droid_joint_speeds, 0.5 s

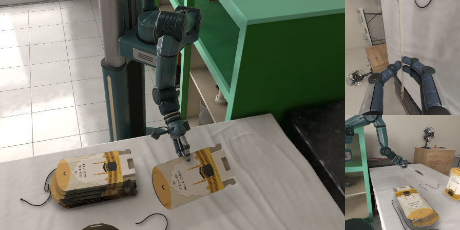R joints 0 76 57 112 135 48 9, 423 -392 156, 67 -49 -56, -45 33 -83, 0, tips 0 -8 122, 10 5 122, -10 5 122. Torso joints 734. Camera 782 -1180 1156, -34 64 -68, 87 49 3

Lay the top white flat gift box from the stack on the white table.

[-0.09, -0.41, 0.50, -0.60, 0.39, -0.14, -0.02, 1.00, 0.000, 0.000, 0.000, 0.000, 0.000, 0.000, 0.000, 0.000, 0.000, 0.000]
